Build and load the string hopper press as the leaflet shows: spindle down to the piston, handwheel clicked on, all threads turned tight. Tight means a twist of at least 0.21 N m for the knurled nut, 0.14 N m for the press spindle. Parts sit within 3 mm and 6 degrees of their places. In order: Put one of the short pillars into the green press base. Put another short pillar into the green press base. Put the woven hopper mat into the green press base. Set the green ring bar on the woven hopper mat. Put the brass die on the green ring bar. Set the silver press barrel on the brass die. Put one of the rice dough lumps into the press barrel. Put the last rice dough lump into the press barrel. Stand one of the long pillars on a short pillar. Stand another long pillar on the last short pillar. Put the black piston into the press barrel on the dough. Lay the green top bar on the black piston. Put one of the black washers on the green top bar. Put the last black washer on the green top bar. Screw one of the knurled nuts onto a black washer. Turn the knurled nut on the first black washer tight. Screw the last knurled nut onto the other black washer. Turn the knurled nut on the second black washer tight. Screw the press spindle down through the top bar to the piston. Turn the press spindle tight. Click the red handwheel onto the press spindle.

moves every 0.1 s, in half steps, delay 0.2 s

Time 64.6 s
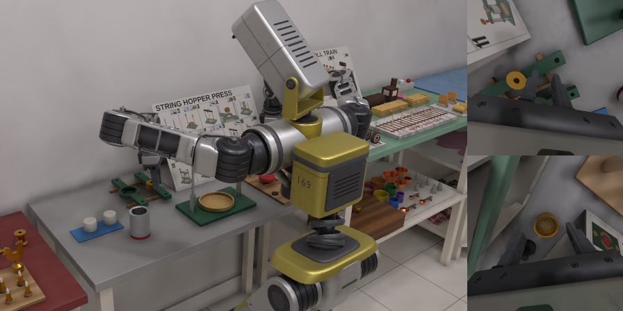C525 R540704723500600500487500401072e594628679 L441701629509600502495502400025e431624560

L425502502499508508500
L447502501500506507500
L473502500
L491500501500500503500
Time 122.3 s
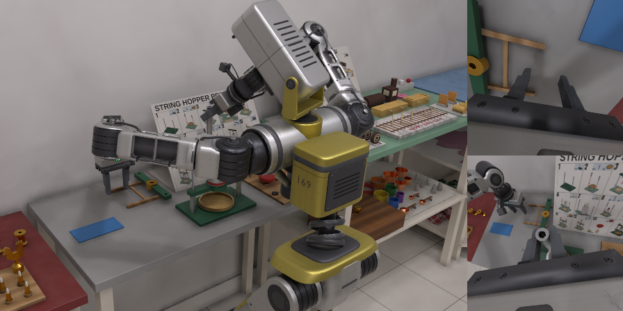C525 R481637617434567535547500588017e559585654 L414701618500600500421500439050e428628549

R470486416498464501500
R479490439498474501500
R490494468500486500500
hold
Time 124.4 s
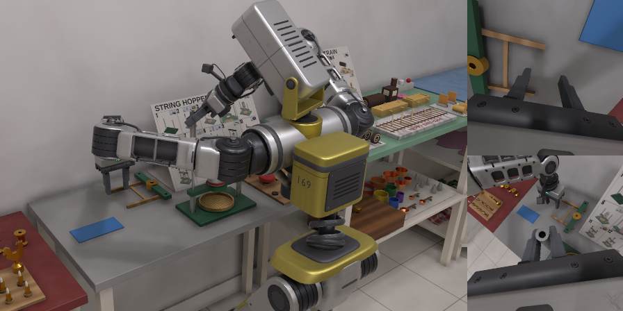C525 R470636602426567509512500599017e553590655 L414701618500600500421500439050e428628549

R502508499
R502508499
R500508500
R500510500
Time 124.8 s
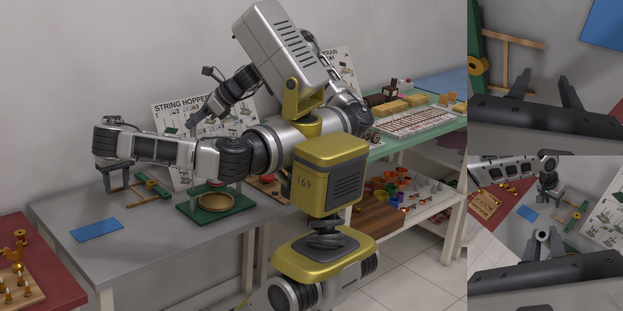C525 R470638603426567509512500599017e553591655 L414701618500600500421500439050e428628549

R500508500
R500508500
R500510500
R500510500
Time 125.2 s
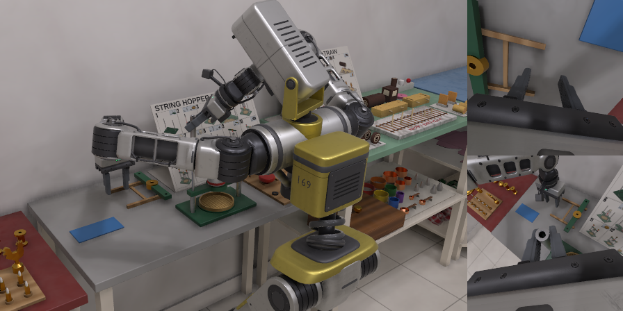C525 R470640603426567509512500599017e552592656 L414701618500600500421500439050e428628549

R500508500
hold
R502502499
hold
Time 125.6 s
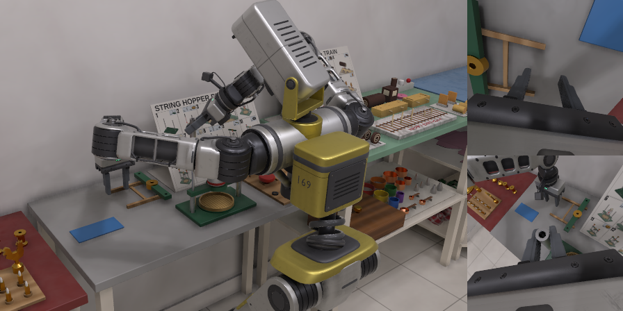C525 R470642603426567509512500599017e552593656 L414701618500600500421500439050e428628549

hold
R500522500
R500546500
R500564500e480524502
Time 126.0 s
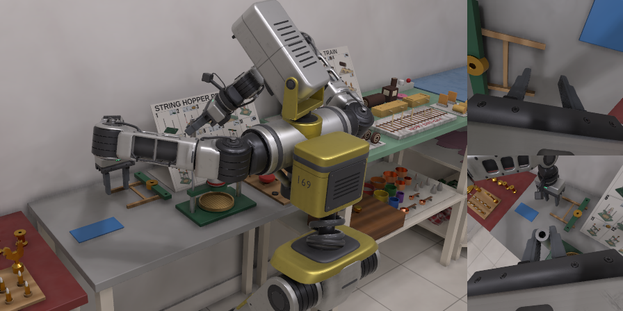C525 R470643602426567509512500599017e551594656 L414701618500600500421500439050e428628549

R500568500e478524501
R500570500
R500570500
R502564499
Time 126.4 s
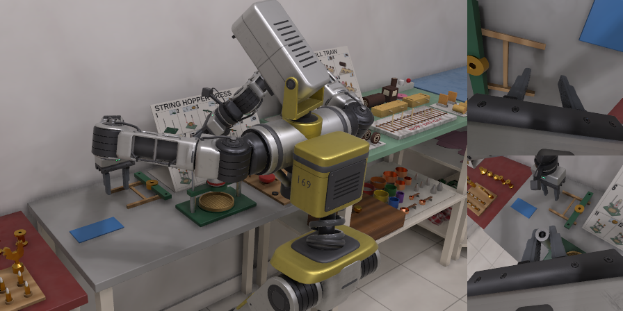C525 R470655602426567509512500599017e547598656 L414701618500600500421500439050e428628549

R502552499
R500536500e488520501
R500522500e493510497
R500510500e496504498
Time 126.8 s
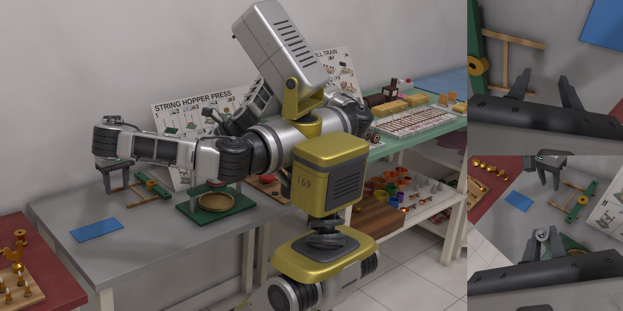C525 R470669602426567509512500599017e542606657 L414701618500600500421500439050e428628549

hold
hold
hold
R500500500500500500525
